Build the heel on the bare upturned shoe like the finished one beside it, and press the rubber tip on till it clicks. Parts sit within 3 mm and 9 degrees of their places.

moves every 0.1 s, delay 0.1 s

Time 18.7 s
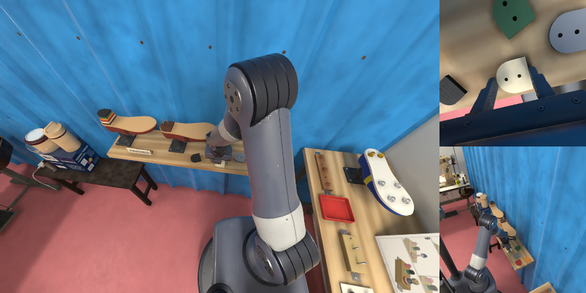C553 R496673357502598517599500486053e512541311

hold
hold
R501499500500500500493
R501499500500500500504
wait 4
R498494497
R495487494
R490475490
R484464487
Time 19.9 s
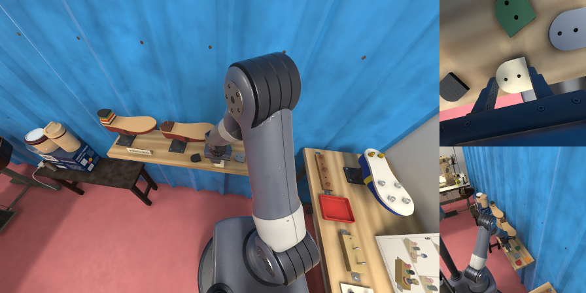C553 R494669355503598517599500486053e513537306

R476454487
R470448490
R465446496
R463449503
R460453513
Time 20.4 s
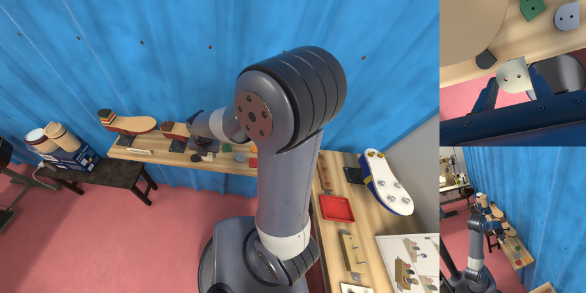C553 R479644351503598517599500486053e515530290

R459458523
R459464532
R461471539
R463478544
R467484545
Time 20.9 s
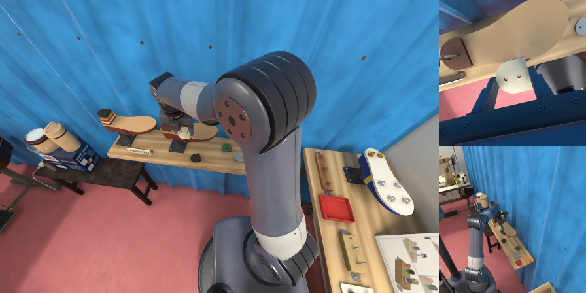C553 R457624367503599517599499486053e505537299

R474489539
R479493532
R487496521
R492498513
R497498505
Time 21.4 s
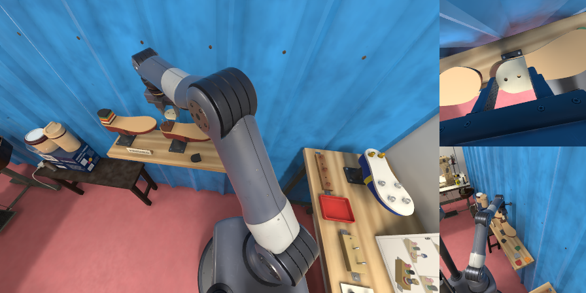C553 R445620384503599517599500486053e496547310

hold
hold
hold
hold
R496500497
R490501494
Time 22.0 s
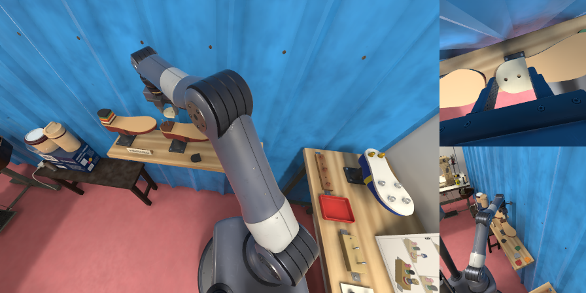C553 R443620385502599517599500486053e496548311

R485506491
R484510490
R490511493
R497509497
R501509499
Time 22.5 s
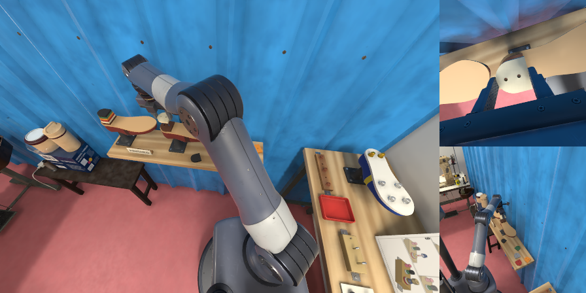C553 R437625381503598517599500486053e492550310

R501511500
R501517500
R501521500
R501517499
R501510499
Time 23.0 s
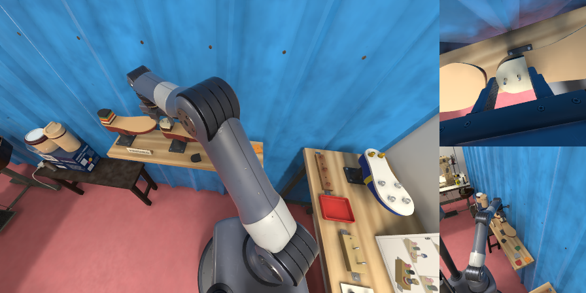C553 R437634381503599517599500486053e491552312

R501504499
hold
hold
R501500499500500500512
hold
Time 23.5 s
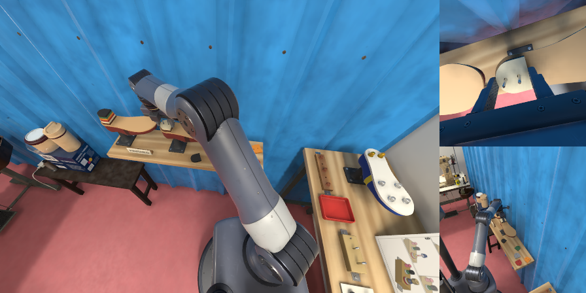C553 R437635381503598517599500486058e491552312

hold
hold
R502496498500498500500
R504492495500495500500
R511487491499489500500
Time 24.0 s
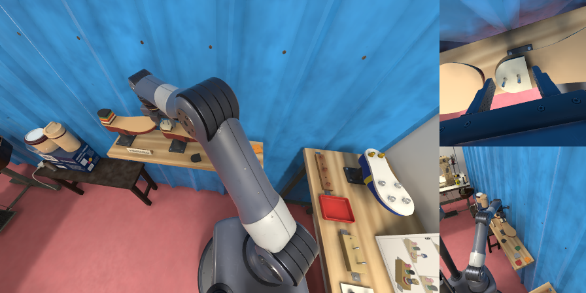C553 R438634381502599517599500489065e491551311

R520481486498482500500
R534480481497475500500
R547484479497471500500
R557491479497469499500
R561499480497470498500
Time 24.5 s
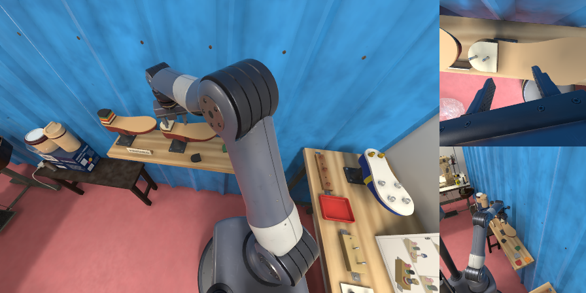C553 R457626372495599512594500535065e507537301

R562506482497472498500
R562511484497473498500
R562516485498474497500
R560520486498476497500
R559523488498477497500
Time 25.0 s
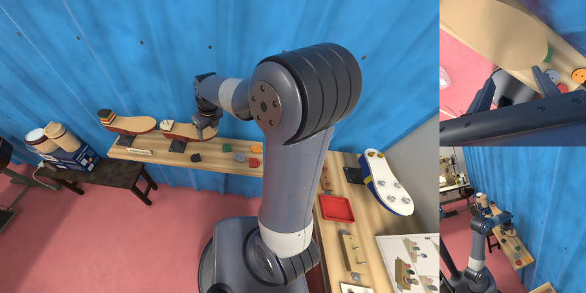C553 R490633363495600505566500575065e522530294

R559526489498477497500
R558530490499478497500
R556532491499479497500
R552534492499480497500
R548534493500481498500
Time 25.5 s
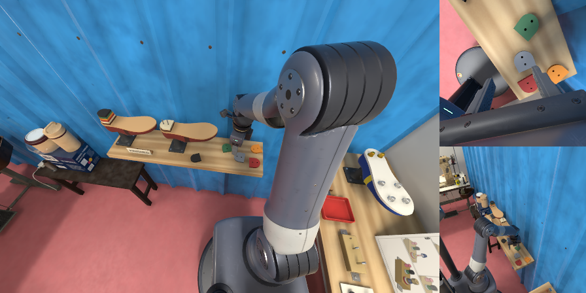C553 R520650358497600501531500595065e530531299

R542532494500484498500
R534528495500487498500
R524521496500490498500
R515513498500494498500
R508507499
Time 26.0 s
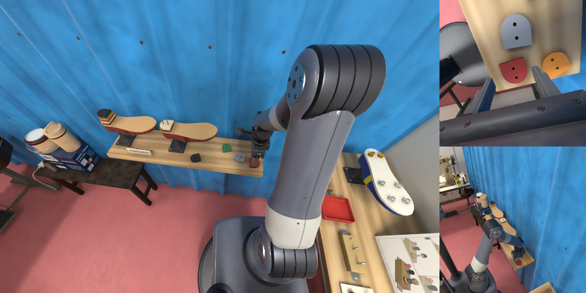C553 R536663356500600500510500600065e536535307

R503503499500499500500
hold
hold
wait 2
R500504500
R500510500
